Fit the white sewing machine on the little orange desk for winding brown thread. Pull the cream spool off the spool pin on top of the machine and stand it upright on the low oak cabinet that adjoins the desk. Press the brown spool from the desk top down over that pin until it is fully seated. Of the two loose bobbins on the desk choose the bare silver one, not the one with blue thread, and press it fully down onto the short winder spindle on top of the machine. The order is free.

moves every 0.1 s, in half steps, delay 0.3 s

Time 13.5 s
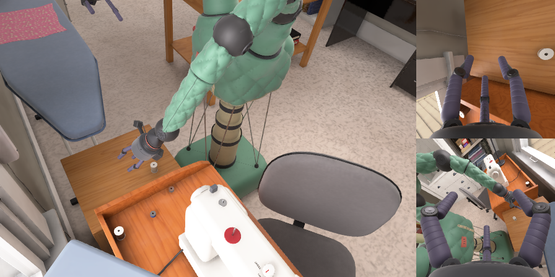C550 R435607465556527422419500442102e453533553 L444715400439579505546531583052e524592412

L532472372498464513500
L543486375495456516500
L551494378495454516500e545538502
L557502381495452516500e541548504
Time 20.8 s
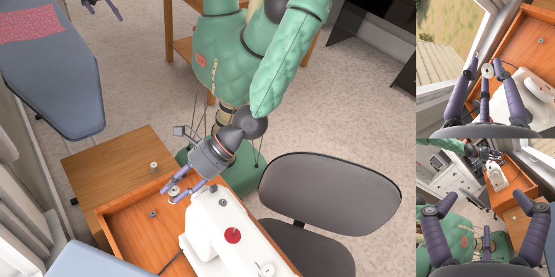C550 R435607465556527422419500442102e453533553 L493649334433566466490538592033e566547408

L624466447500476500500
L610476455500476500500
L587488463499480498500
L550500470
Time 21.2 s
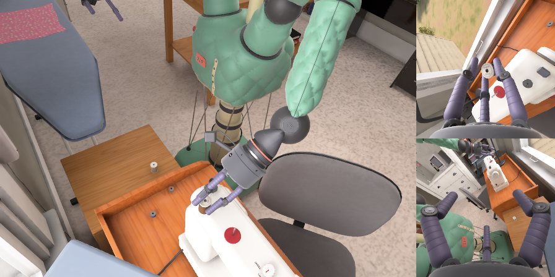C550 R435607465556527422419500442102e453533553 L512641323435566462484537591033e574542408

L518512479
L500512488
hold
hold
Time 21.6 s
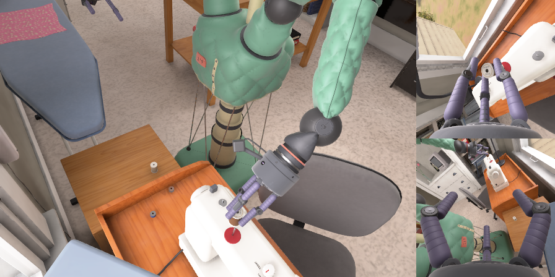C550 R435607465556527422419500442102e453533553 L527638316440566455474537589033e579542409

hold
hold
hold
L499498503
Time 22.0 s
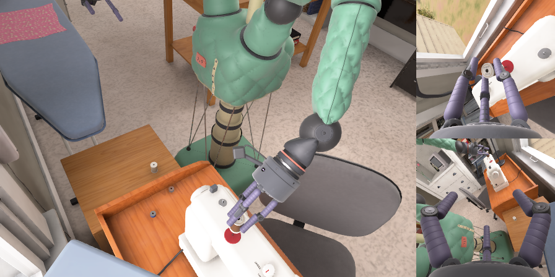C550 R435607465556527422419500442102e453533553 L527641314441566454473538589033e578543407

hold
hold
L500496504
hold
hold
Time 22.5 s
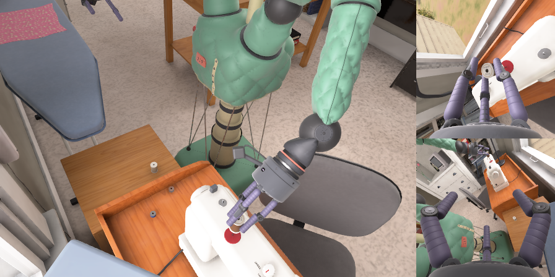C550 R435607465556527422419500442102e453533553 L527641314441566454473538589033e578544407

L500498504
L500502504501500502500
L500506504
L502508503
L502510503501500502500
L502510503
L500512504
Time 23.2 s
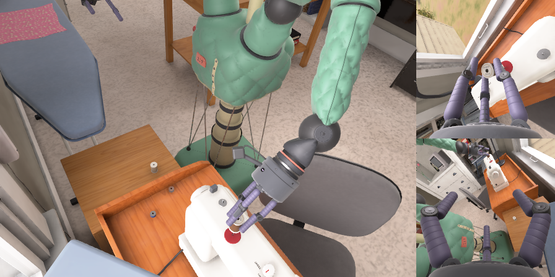C550 R435607465556527422419500442102e453533553 L527641314440566454473537589033e578544407

L500512504
L500512504
L500510504
L500510504
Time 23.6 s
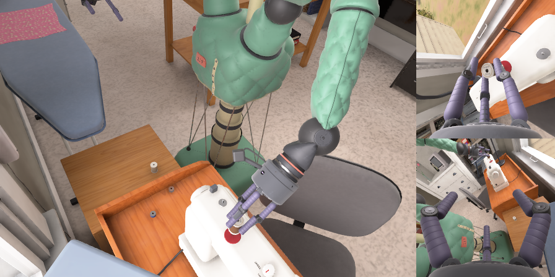C550 R435607465556527422419500442102e453533553 L527644314440565454473537589033e578545406

L500510504
L502510503
L500510504
L500510504
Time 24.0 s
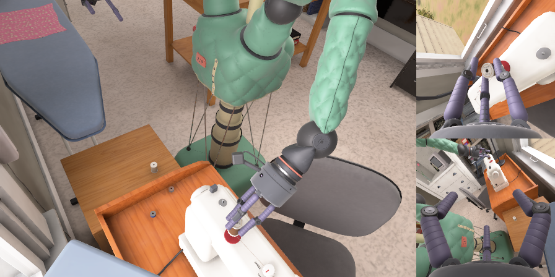C550 R435607465556527422419500442102e453533553 L527646314440565454472537589033e578547405

L499510503
L500512504
L502512503
L502512503
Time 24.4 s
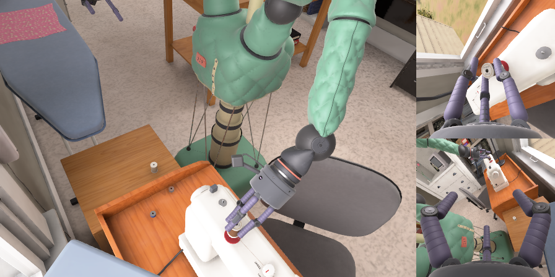C550 R435607465556527422419500442102e453533553 L527648314440565454472537589033e578548405

L500510504
L499510503
L499510503
L500510504
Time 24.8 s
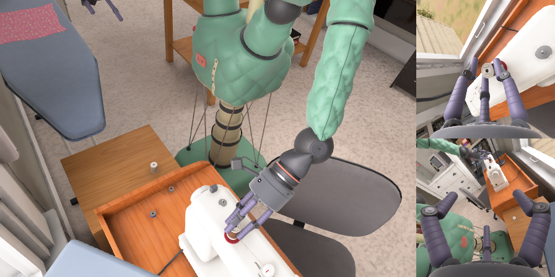C550 R435607465556527422419500442102e453533553 L527651314440565454473537589033e578550404

L502496503
hold
hold
hold
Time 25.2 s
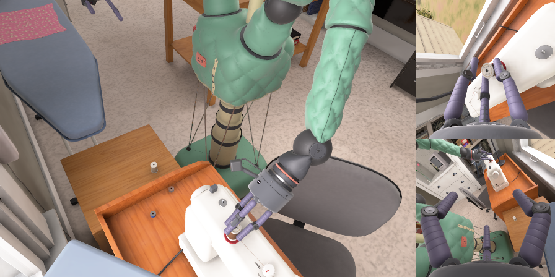C550 R435607465556527422419500442102e453533553 L527652314440565454472537589033e578551403

hold
hold
L500496504500500500519
hold
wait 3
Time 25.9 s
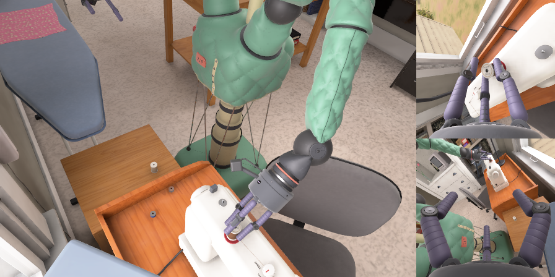C550 R435607465556527422419500442102e453533553 L527652314440565454473537589033e578551403

L501494502
L502490503
L508480507
L515466515
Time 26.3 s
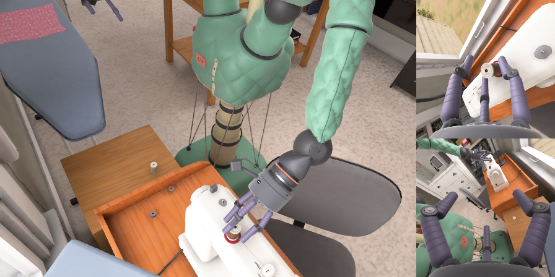C550 R435607465556527422419500442102e453533553 L527652314440565454473537589052e578551404

L524448523
L520444537503502498500
L505448550509508495500
L480462566516516491500
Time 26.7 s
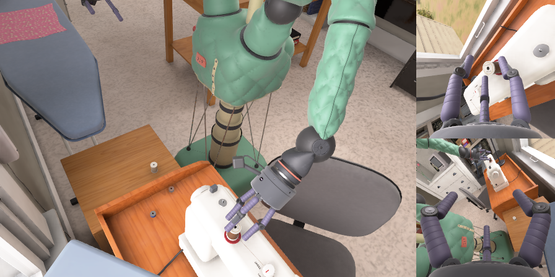C550 R435607465556527422419500442102e453533553 L529649315440565454473537589052e578549405

L454478585523524487500
L435488598528528484500
L425496608532532484500
L423500612534532483500
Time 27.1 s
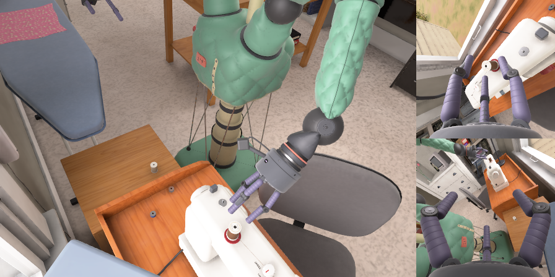C550 R435607465556527422419500442102e453533553 L529642323439569461478533592052e580541410

L424508611536534482500
L427518607532534480483
L428532604529534477500
L429546603524534473500
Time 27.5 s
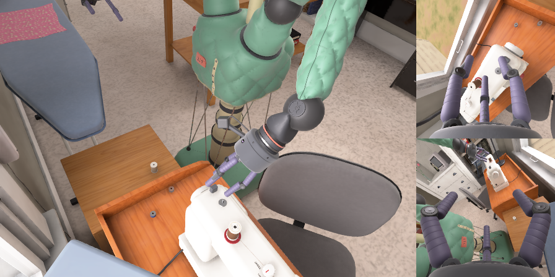C550 R435607465556527422419500442102e453533553 L517642339441579483496518598052e576536412

L432562600515534469500
L436576595508534466500
L439590589503532464500
L444600581502532462500
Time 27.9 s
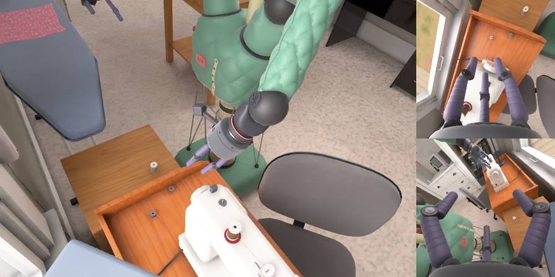C550 R435607465556527422419500442102e453533553 L505647356451587506516502599035e569536410

L450610571502532462500
L457618563502528467500
L465626552501520477500
L474630540498512488500
